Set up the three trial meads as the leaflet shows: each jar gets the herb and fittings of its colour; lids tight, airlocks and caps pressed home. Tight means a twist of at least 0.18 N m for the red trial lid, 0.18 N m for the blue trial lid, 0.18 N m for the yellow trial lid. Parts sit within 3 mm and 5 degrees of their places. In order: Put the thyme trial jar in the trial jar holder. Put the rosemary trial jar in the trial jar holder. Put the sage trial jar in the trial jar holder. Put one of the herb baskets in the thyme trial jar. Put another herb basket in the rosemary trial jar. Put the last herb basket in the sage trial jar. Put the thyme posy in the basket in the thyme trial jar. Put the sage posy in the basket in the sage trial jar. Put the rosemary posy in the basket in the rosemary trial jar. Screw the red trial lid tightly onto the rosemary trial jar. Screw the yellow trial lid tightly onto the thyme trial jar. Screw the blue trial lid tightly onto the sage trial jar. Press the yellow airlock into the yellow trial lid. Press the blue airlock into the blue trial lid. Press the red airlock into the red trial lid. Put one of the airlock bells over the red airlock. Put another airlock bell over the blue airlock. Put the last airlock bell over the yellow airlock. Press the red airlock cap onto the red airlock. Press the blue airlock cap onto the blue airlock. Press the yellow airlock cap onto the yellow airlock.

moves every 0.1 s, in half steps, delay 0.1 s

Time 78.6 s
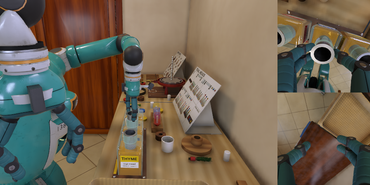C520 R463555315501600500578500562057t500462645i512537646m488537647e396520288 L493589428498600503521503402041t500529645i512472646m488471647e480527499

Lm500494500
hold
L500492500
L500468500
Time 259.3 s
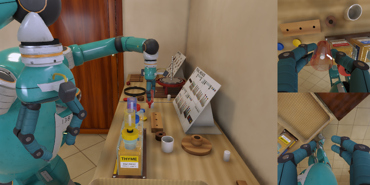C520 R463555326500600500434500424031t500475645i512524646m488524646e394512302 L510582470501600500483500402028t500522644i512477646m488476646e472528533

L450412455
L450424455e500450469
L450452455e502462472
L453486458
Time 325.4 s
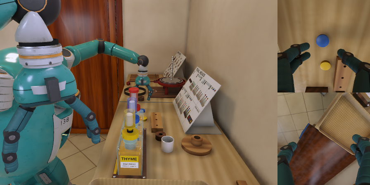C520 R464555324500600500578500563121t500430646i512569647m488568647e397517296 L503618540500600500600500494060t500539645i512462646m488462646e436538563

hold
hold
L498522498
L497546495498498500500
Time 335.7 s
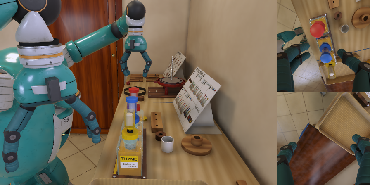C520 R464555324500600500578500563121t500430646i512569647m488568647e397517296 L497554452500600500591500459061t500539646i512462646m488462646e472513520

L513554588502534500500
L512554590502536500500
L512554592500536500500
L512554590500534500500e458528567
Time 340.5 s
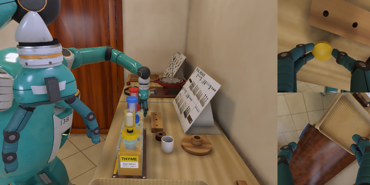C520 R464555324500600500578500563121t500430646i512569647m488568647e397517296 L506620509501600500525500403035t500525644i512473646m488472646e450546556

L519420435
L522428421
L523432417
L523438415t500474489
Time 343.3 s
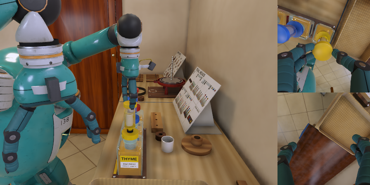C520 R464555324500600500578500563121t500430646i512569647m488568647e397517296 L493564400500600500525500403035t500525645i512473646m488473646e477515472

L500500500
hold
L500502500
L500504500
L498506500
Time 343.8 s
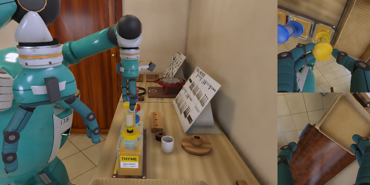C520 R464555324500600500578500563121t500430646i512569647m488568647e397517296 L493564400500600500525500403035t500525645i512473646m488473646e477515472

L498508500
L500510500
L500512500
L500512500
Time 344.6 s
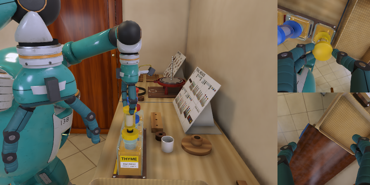C520 R464555324500600500578500563121t500430646i512569647m488568647e397517296 L493569400500600500525500403035t500525645i512473646m488473646e478517472

L500510500
L500510500t500476491i500522493m500524492
L500512500
L500516500
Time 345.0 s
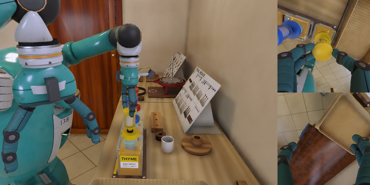C520 R464555324500600500578500563121t500430646i512569647m488568647e397517296 L493570400500600500525500403035t500525645i512473646m488473646e478518472

L500516500
hold
L500500498t500474490i500522493m500524492
hold
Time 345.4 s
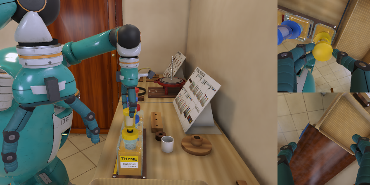C520 R464555324500600500578500563121t500430646i512569647m488568647e397517296 L493571400500600500525500403035t500526645i512474646m488473646e478518472

hold
hold
hold
hold
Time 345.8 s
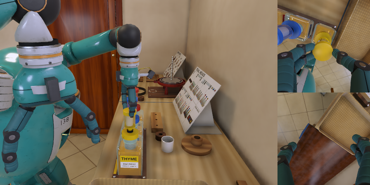C520 R464555324500600500578500563121t500430646i512569647m488568647e397517296 L493570400500600500525500403037t500526645i512473646m488472646e478518472

Lt500486496i500511497m500512497
Lt500501500i500501500m500501500
Lt500502500i500499500m500499500
Lt500503500i500498500m500498500
Lt500503500i500497500m500497500
L500502500t500508500i500492500m500493500
Li500491500m500492500
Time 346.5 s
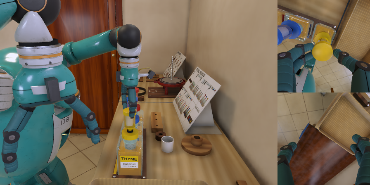C520 R464555324500600500578500563121t500430646i512569647m488568647e397517296 L493571400500600500525500403043t500530645i512470646m488470646e478518472

Lt500506500i500494500m500495500
Li500498500
hold
L500486500
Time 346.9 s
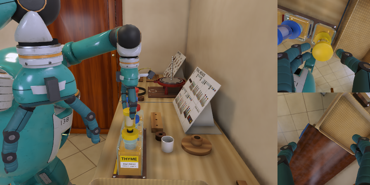C520 R464555324500600500578500563121t500430646i512569647m488568647e397517296 L493571400500600500525500403056t500536645i512463646m488464646e478518472

L500460500
L491442513
L476438538500498500500
L459446561500496500500
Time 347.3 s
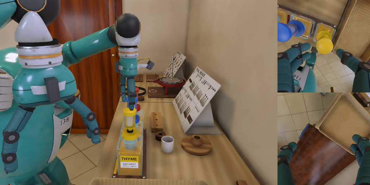C520 R464555323500600500578500563121t500430646i512569647m488568647e397517296 L491562402500600500525499403056t500536645i512464646m488464646e477514473

L450458578502496500500
L445464583502496502500
L444466587502496502500
L444466587502496502500
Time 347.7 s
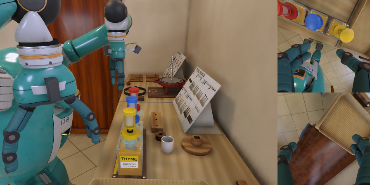C520 R464555324500600500578500563121t500430646i512569647m488568647e397517296 L479551421500600500529500404056t500537645i512464646m488464646e475507494

L442466586500494502500
L448470575
L459476561502496500500
L474484540
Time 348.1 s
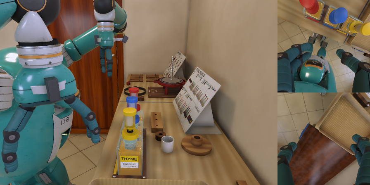C520 R464555324500600500578500563121t500430646i512569647m488568647e397517296 L469545436501600499532499405056t500537645i512464646m488464646e471504507

L489494516502500502500
hold
hold
hold
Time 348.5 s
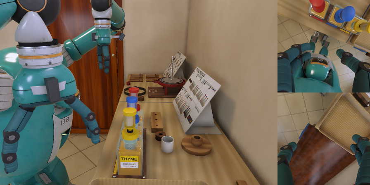C520 R464555324500600500578500563121t500430646i512569647m488568647e397517296 L466544439500600500532500405056t500537645i512464646m488464646e470503512

hold
hold
hold
hold
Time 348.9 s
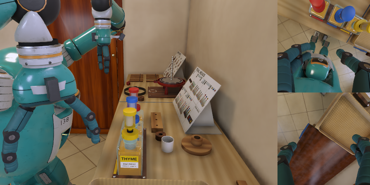C520 R464555324500600500578500563121t500430646i512569647m488568647e397517296 L466544439500600500532500405056t500537645i512464646m488464646e470503511

hold
hold
hold
hold
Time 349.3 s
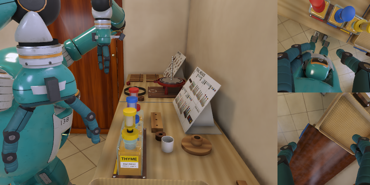C520 R464555324500600500578500563121t500430646i512569647m488568647e397517296 L466544439500600500532500405056t500537645i512464646m488464646e470503511

done
